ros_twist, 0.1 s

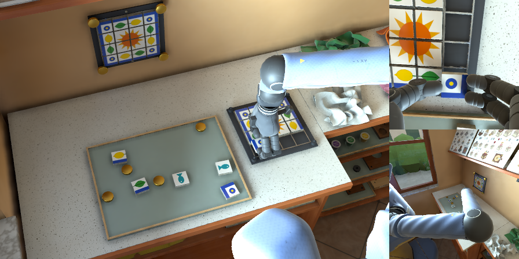R 669 -259 39, 0 0 -100, -100 0 0, 36, tips 0 -30 159, 15 28 160, -15 29 160. Base. Camera -117 233 1358, 55 -19 -81, -31 -95 1

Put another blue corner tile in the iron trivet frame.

twist: {linear: {x: -0.010, y: -0.008, z: -0.038}, angular: {x: -0.04, y: -0.08, z: 0.00}}
gripper: {position: 0.021}
thumb: {thumb_x: 0.000, thumb_y: 0.000, thumb_z: 0.000}
index: {index_x: 0.000, index_y: 0.000, index_z: 0.000}
middle: {middle_x: 0.000, middle_y: 0.000, middle_z: 0.000}
cmd_vel: {linear: {x: 0.000, y: 0.000}, angular: {z: 0.00}}
